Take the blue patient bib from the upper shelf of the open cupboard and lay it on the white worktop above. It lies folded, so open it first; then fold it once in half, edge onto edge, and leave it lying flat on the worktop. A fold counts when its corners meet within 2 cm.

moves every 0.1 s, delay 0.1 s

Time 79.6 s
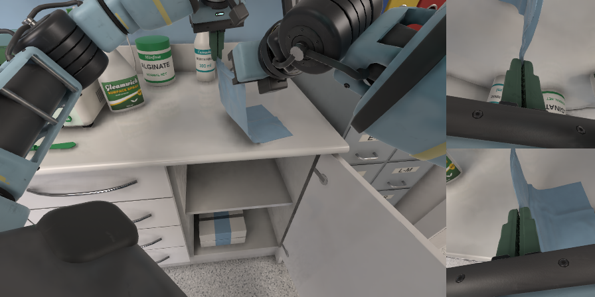C540 R507539352469556577593500537002e573528253 L495542388497594533404506473002e435524339 E539541

hold
L501500500
R501500500
R501500499
hold
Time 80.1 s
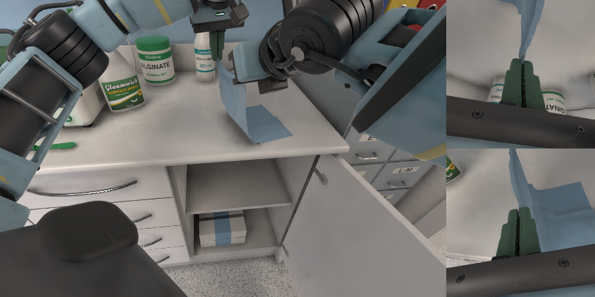C540 R507539352469556577593500537002e574528253 L495542388497594533404506473002e436524339 E539541

hold
hold
hold
hold
R509504502 L508505502e506496500
R520509504 L518511504e511494499
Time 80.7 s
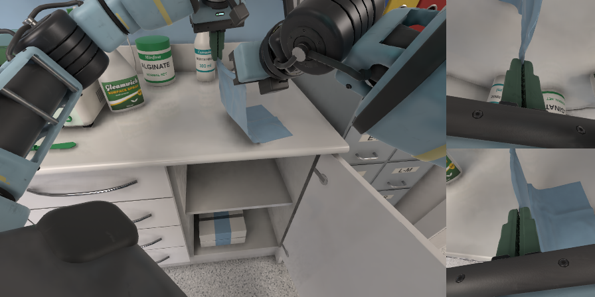C540 R508539352469556577593500537002e574528253 L495542388497594533404506473002e436524339 E539541

R530515506499501500500 L527516506500499500500
R534519508 L531519508501499499500
R533523510499501499500 L532522509501499499500
R531527510499501499500 L530524510501499499500
R529530510 L528527510
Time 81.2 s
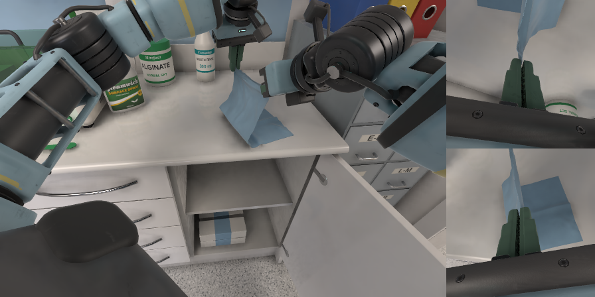C540 R522548356470557577593500536002e580534250 L509551392497594534404507472002e447525339 E539541

R527532509499501500500 L526530510501499499500
R525532508 L525531509
R523531508499501499500 L523530508502499499500
R520529507 L519528507
R516526505 L515525506
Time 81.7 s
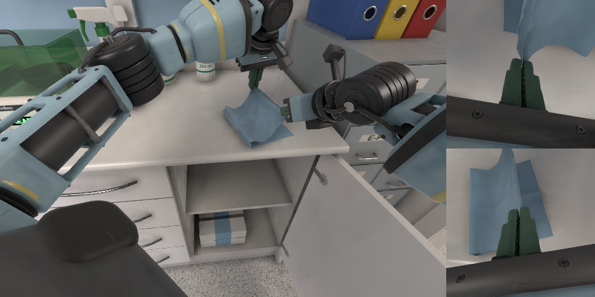C540 R537564361472558576594500534002e583544249 L523567396497594535405508471002e460532338 E539541

R513523504 L513521505
R510519503499501500500 L510517503
R506511502 L506511502
R501503501
hold
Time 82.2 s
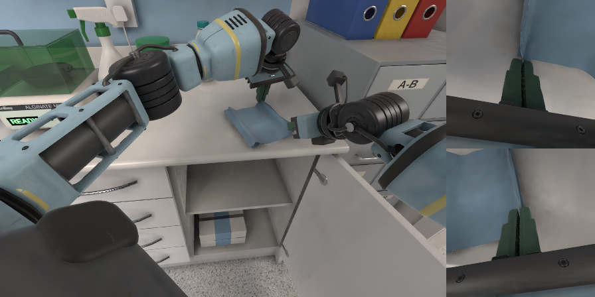C540 R543575363473559576594500533002e583550248 L529578399497594535405508471002e467537336 E539541

hold
hold
R500500500
L499499500
hold
hold
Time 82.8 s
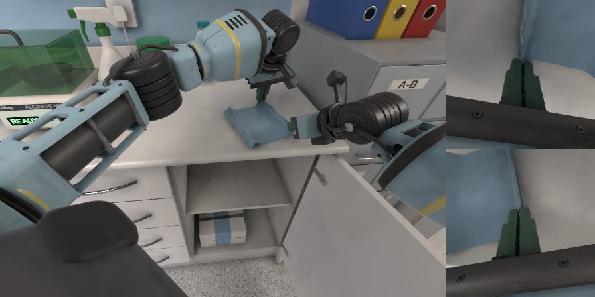C540 R543575363473559576594500533002e583550248 L529577399498593535405509471002e467537336 E539541

hold
R499505499 L499504500
R498509499500500500525 L498508499500499500525
hold
L499501500
R500498500
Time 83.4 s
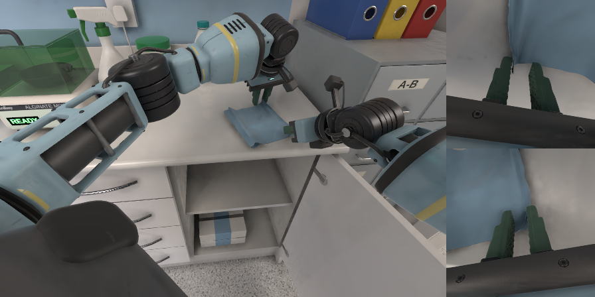C540 R542578363473559576594500533024e583551248 L528579398497594535405509470027e466538337 E539541

R500497500 L500497500
R500490500 L500491500
R500482500500500500540 L499483499500500500540
R498476497500499500540 L494476496500500500540
R495473494500498500540 L488473492500500501540
